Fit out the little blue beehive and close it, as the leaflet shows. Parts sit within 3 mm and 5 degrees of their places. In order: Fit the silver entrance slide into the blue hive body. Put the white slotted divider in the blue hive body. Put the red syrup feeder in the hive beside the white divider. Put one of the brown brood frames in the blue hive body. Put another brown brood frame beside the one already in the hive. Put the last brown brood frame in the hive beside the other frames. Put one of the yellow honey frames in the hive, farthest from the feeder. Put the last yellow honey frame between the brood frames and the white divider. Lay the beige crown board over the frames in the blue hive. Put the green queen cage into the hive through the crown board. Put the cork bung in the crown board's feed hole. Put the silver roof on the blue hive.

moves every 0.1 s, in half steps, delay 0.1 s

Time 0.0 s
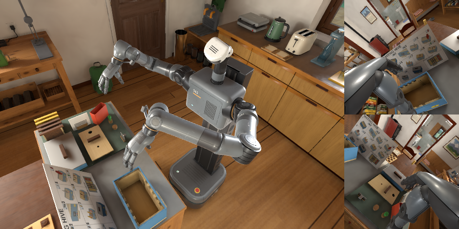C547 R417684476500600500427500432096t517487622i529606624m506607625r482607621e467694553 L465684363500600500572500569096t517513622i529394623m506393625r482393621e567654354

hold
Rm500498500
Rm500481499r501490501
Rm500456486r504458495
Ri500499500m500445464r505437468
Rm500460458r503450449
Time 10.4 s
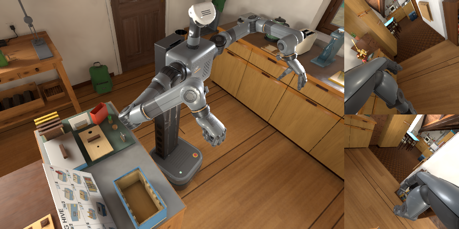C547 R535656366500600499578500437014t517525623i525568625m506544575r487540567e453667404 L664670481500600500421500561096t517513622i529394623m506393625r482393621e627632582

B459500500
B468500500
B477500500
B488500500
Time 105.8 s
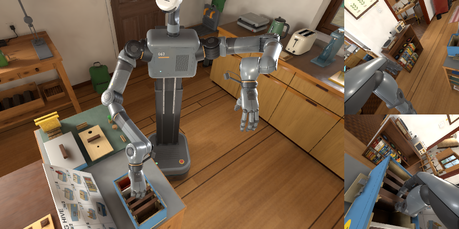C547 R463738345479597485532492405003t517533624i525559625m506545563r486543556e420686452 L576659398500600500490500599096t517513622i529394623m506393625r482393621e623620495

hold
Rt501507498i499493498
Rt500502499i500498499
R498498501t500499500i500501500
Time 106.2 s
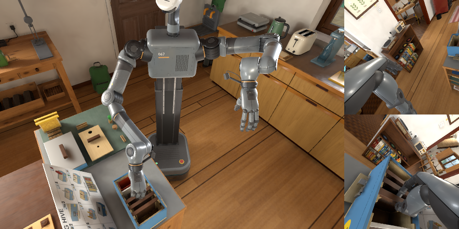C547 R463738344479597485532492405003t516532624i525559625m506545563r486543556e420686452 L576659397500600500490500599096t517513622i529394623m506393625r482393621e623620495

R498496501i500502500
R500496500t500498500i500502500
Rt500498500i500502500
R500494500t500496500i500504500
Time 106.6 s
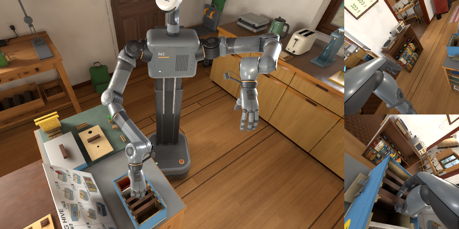C547 R463737344479597485532492405007t516530624i525561625m506545563r486543556e420686452 L576659398500600500490500599096t517513622i529394623m506393625r482393621e623620495

R501482502t501497500
R497468502502500499500i500504500
R486452511504500499500i500502500m500499502r500499502
R467446523508500497500t500501500i500499500m500499507r500499505
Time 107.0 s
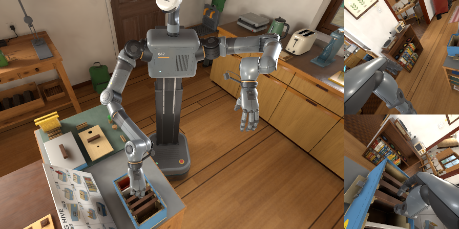C547 R462731345479597486532493405012t517527624i525566625m506545564r486543556e417684452 L576659397500600500490500599096t517513622i529394623m506393625r482393621e623620495

R442462540513500495500m500498507r500499505
R421482554519500492500m500499507r500499505
R411492562523500490500m500500505r500499505
R410496563521500488500m500501504r500499504
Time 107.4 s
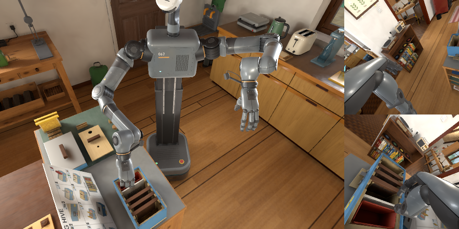C547 R449725355484599496531502405009t517528624i525564625m506543572r487541562e407682457 L576659398500600500490500599096t517513622i529394623m506393625r482393621e623621495

R408498564523500490500r500499503e433472547
R410498563523498490500m500500501
R410496563524498489500
R410498563523500490500r500500501
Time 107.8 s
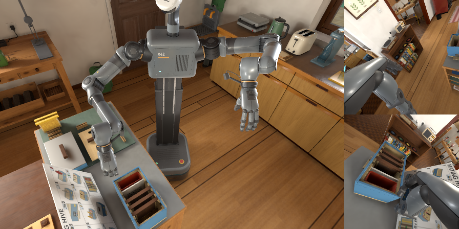C547 R429725369492599512533514407009t517528624i525564625m506544575r487540566e393677468 L576659398500600500490500599096t517513622i529394623m506393625r482393621e623621495

R410498563518500494500
R409500566512500496500
R411502568
R413504568501500502500
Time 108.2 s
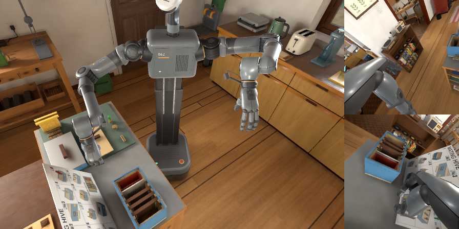C547 R407725386496597523534523409009t517528624i525564625m506544575r487540567e380668484 L576659397500600500490500599096t517513622i529394623m506393625r482393621e623621495

R415504567500500503500
R412504566498500504500
R412504566498500504500
R415504567498498504500
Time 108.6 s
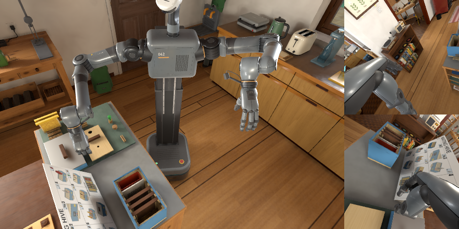C547 R387725401494598521533522408009t517528624i525564625m506544575r487540567e374659500 L576659398500600500490500599096t517513622i529394623m506393625r482393621e623621495

R415504567
R413504568498500504500
R413506568498500504500
R414506565497500502500
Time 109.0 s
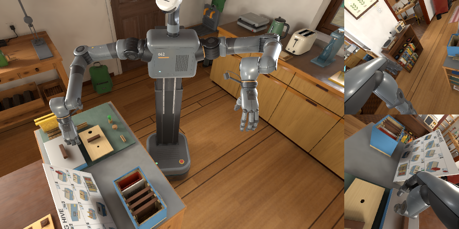C547 R371726414491598519533521408009t517528624i525564625m506544575r487540567e373656511 L576659398500600500490500599096t517513622i529394623m506393625r482393621e623621495

R414506565495500504500
R413506568493498508500
R413508568487500510500
R416510568480500513500
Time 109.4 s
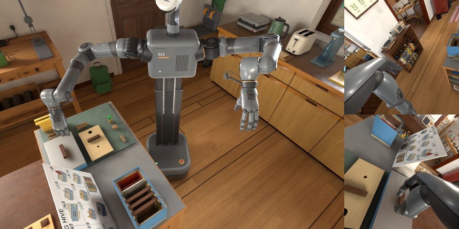C547 R351727429487598514533517407009t517528624i525564625m506544575r487540567e375658524 L576659398500600500490500599096t517513622i529394623m506393625r482393621e623621495

R415510569475500514500
R415510569474500515500e529526556
R413512568474500518500e530526548
R413512568474500518500e532536538
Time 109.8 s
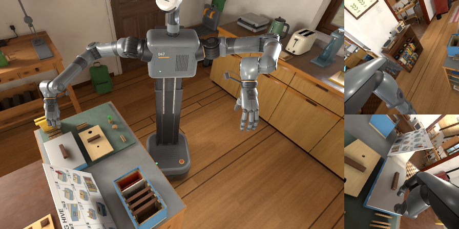C547 R329730445475596492532501405009t517528624i525564625m506544575r487540567e383666540 L576659398500600500490500599096t517513622i529394623m506393625r482393621e623621495

R415512567472498517500e531544524
R417512565472498517500e525542509
R423516560477500516500
R437522549481500512500
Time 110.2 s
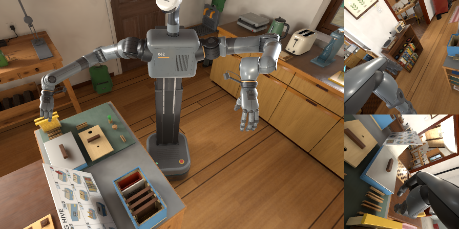C547 R311732460464589474533486407009t517528624i525564625m506544575r487540567e388675542 L576659398500600500490500599096t517513622i529394623m506393625r482393621e623621495

R463522527489500509500
R486520511495500504500
R495510504
R500502500
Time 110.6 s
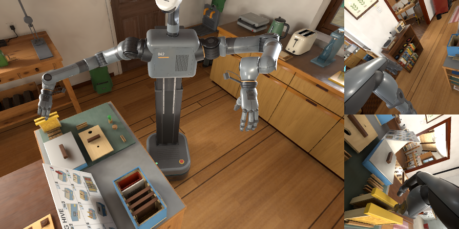C547 R306737464461587469534482408009t517528624i525564625m506544575r487540567e389679539 L576659397500600500490500599096t517513622i529394623m506393625r482393621e623621495

hold
hold
hold
R502504499501500502500
R502510496
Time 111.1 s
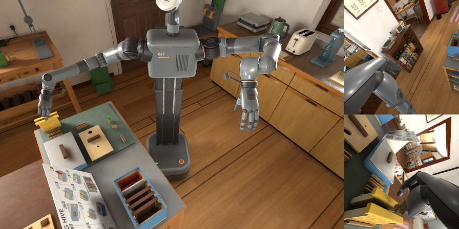C547 R306737463461587469534482408009t517528624i525564625m506544575r487540567e389679539 L576659398500600500490500599096t517513622i529394623m506393625r482393621e623621495

R502512496
R502510499
R500510500
R500512500
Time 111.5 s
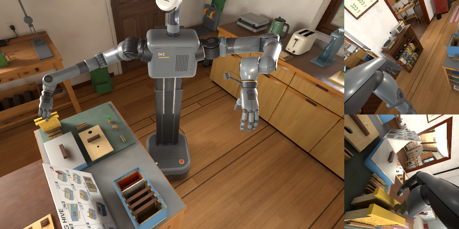C547 R306739463461587469534483408009t517528624i525564625m506544575r487540567e389680538 L576659398500600500490500599096t517513622i529394623m506393625r482393621e623621495

R500512503
R500510503
R498508501
hold
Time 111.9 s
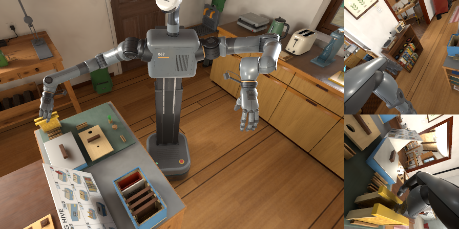C547 R306741463461587469534483408009t517528624i525564625m506544575r487540567e390681537 L576659398500600500490500599096t517513622i529394623m506393625r482393621e623621495

hold
hold
Rt500506500i499494500
hold
Rt500506500i499493500
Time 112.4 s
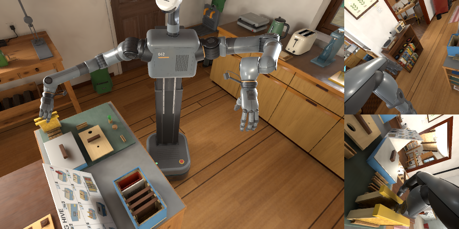C547 R306742463461587469534483408005t517531624i525561626m506544575r487540567e390681537 L576659398500600500490500599096t517513622i529394623m506393625r482393621e623621495

Rt500502499i500496499
Rt501506498i500493497m500500499r500500499
Rt501510497i499490496m500500497r500500497
R500492500i499491497
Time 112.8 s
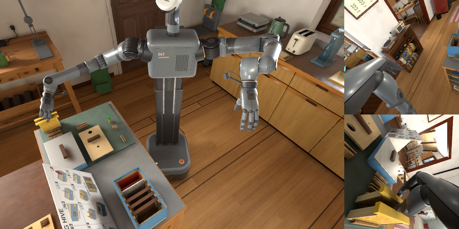C547 R306742463461587469534483408003t517531624i525559625m506544574r487540567e390681537 L576659398500600500490500599096t517513622i529394623m506393625r482393621e623621495

R501478502t501510497m500500497r500500497
R506460498t502510497m500500497r500500497
R517442489m500500497r500500497e499474531
R534440476
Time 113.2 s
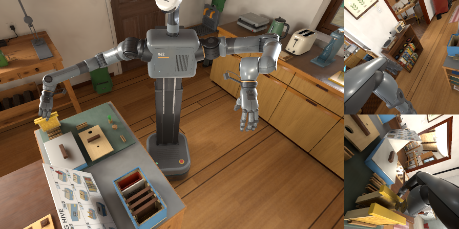C547 R306737463461587469534483408002t516533623i525559625m506544570r487540563e390680540 L576659398500600500490500599096t517513622i529394623m506393625r482393621e623621495

R558456457i499490497m500500497r500500497
R574470442
R580478437
R582482436t502509498i499490496m500500497r500501498
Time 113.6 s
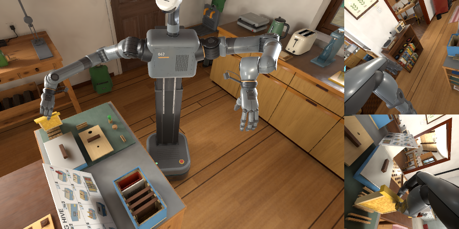C547 R319726452460586469534483408002t516533623i525559626m506544567r487540559e391674548 L576659398500600500490500599096t517513622i529394623m506393625r482393621e623621495

R585484436
R583482437
R582480436i499491497m500501499r500501499
R582480436
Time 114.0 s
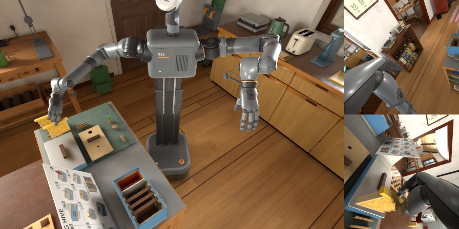C547 R335723440460586469534483408002t516532624i524558625m506544564r487541557e391672550 L576659398500600500490500599096t517513622i529394623m506393625r482393621e623621495

R582482436
R582482436
R582480436
R580480437
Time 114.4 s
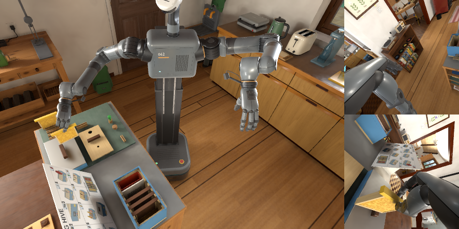C547 R356719423460586469534483408003t516532624i525559625m506545564r487542557e392680543 L576659398500600500490500599096t517513622i529394623m506393625r482393621e623621495

R582480436
R579478435
R581478434
R581480434e508540433
